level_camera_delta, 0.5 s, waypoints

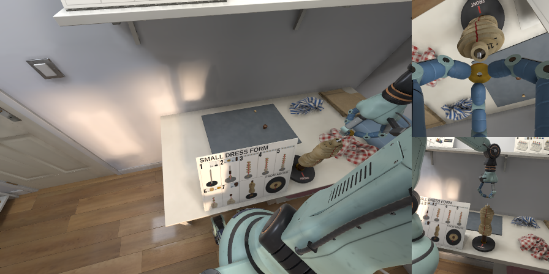R 502 388 288, 3 100 -1, -74 3 67, 22, tips 0 -20 132, 17 8 133, -17 7 133. Base. Camera 725, 0 82 57, 100 0 0

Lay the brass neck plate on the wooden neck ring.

R502524498504500505485t500506497i492495495m508498495 B500500500
